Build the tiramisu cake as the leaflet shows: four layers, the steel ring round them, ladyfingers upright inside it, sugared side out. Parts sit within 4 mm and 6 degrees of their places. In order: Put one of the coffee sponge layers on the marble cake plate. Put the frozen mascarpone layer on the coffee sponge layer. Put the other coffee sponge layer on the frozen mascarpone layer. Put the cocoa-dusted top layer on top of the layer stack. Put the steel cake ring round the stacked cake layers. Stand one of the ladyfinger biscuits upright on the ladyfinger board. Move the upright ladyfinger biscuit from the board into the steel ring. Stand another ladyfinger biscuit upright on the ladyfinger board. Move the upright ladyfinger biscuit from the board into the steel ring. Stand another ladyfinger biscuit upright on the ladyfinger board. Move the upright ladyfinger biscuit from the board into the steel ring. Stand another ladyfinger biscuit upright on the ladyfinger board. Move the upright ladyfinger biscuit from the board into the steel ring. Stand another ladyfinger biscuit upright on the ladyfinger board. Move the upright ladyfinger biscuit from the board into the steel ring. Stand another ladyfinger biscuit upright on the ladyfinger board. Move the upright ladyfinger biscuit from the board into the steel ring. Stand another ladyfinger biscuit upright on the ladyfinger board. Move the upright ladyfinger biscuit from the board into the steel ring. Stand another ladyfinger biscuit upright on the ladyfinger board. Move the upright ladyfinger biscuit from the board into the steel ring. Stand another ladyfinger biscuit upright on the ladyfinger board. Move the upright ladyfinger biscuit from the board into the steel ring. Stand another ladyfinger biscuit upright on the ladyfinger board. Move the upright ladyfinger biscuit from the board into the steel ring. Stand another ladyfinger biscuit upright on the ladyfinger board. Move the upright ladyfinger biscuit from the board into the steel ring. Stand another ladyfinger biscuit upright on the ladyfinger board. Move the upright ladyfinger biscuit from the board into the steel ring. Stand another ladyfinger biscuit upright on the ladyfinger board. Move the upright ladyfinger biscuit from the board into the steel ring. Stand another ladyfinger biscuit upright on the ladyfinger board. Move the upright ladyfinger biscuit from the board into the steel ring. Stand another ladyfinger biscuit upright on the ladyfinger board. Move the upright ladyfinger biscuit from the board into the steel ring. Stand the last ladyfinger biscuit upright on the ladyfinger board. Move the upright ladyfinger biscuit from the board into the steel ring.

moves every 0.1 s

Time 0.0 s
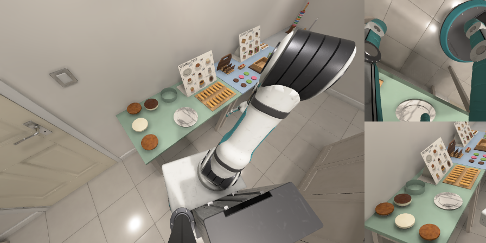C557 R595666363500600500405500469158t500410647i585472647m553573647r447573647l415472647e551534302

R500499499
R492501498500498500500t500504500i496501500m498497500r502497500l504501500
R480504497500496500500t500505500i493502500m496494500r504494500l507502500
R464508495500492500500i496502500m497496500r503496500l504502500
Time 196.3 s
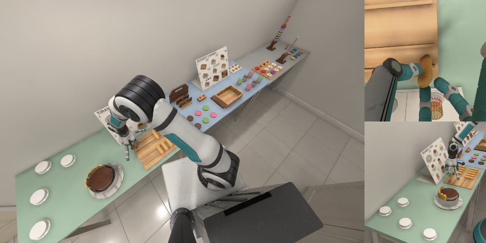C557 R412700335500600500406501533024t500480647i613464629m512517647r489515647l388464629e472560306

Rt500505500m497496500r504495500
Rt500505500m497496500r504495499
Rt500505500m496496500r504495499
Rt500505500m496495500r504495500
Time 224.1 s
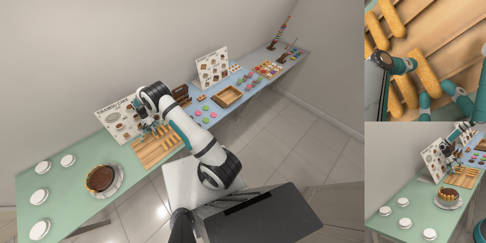C557 R444713362534585459447553566048t500469645i608465633m520525645r480525645l391465633e474588336

R501500500t500502500i494502505m498499500r502499500l506502505
R501500500i494502505m498499500r502499500l506502505
R501499500t500501500i494502504r502499500l506502504
R501493499t500502500i494502504m498499500r502499500l503501502
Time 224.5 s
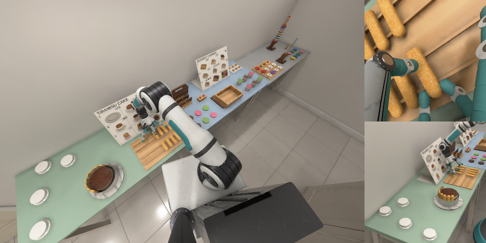C557 R443713362534585459447553566044t500471645i602467638m519524645r481524645l398467639e474588336

R500485498501499501500i495502503m497499500l501500501
R496480491506497506500i495502503r503499500l503501502
R491480482512495512500t500501500i496501502m497498500r503498500l502501501
R486483475516493517500i496501502m497498499r503498499l501500500
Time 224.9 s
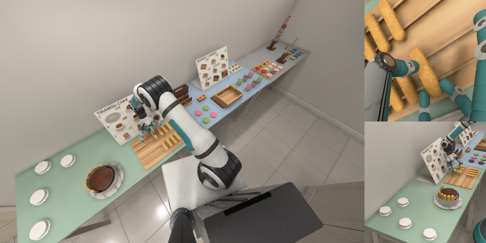C557 R441706359527591468440542568042t500473645i596469642m519523646r481524646l402468641e476576330

R483487472518491519500t500502500r503498499l501500500
R482491472519490521500m497498499r504498499l503501502
R481493472519490522500l504501502
R481495472518490523500l504501502
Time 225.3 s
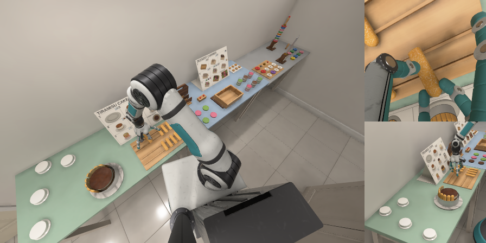C557 R432703348501600498424502565040t500475645i593470643m519522646r482522646l404469642e480557315

R480497473517490524500r503499499l502501501
R480498474517491525500l501501501
R480499475516491525500
R479500475515490525500l501500500
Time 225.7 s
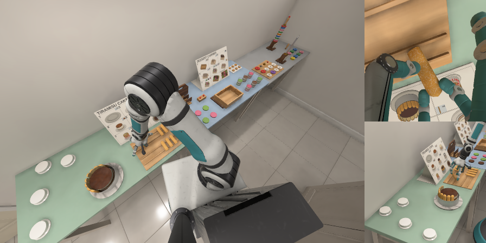C557 R422702338465591520422459548039t500475645i593470643m519522646r482522646l406470643e481551305

R477501474515490526500
R477503476514491527500
R477505477512492526500
R481508482509493522500
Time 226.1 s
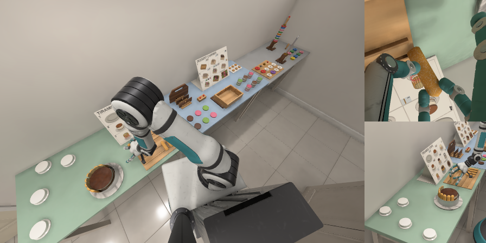C557 R410702328431566529440425527039t500475645i593470643m519522646r482522646l407470643e470560303

R487511488507495516500
R494508494504498509500
R498503498
hold
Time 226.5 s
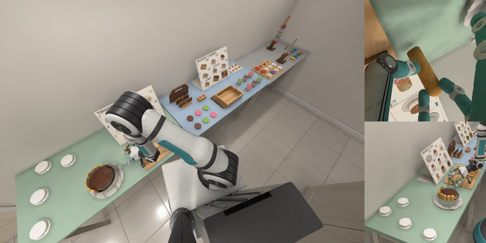C557 R406705324421553530450415519039t500475645i593470643m519522646r482522646l407470643e463570303

R501500499
hold
hold
hold
R501500500499499498500
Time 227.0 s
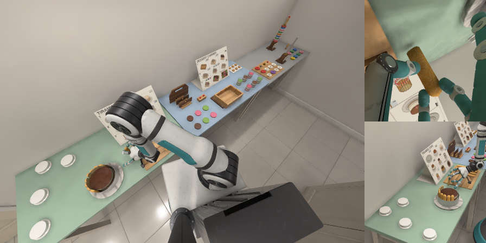C557 R406705324421553530451415519039t500475645i593470643m519522646r482522646l407470643e463570303

R501501500499498496500
R501503500499499497500
R501505500
R501504500
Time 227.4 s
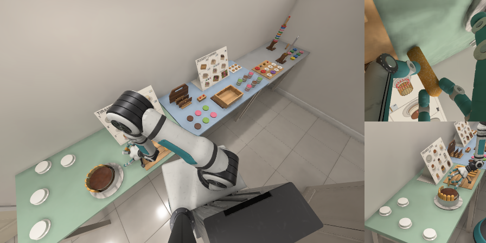C557 R406707324423557528447418520039t500475645i593470643m519522646r482522646l407470643e463570303

R501502500
Rt500498500i505498497m497501500r502501500l495498497
R501501499t500496501i514496491m499502500r501502500l489497493
R502502499t500491502i515495490m502506501r498506501l483495489
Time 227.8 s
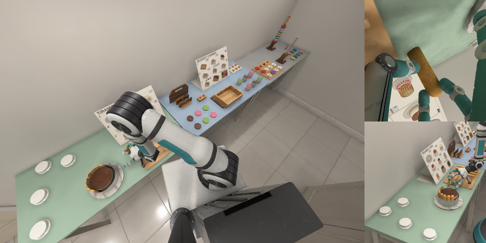C557 R406708324422557528447417520042t500473645i598468640m519523646r481523646l403468640e462571304

R503502499t500495502i514495489m500503501r500503501l485496489
R503503499t500494501m502505501r498505501l491497493
R503503499t500493500m503506500r497506500l497499497
R503502499m503505500l497499497
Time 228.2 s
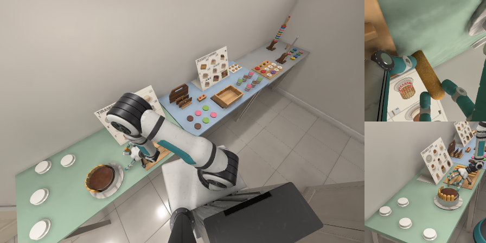C557 R407710324423557528447418520055t500465647i612463630m521529647r479529647l389464631e462572304

R503501499
Rm501501500r499501500
hold
hold
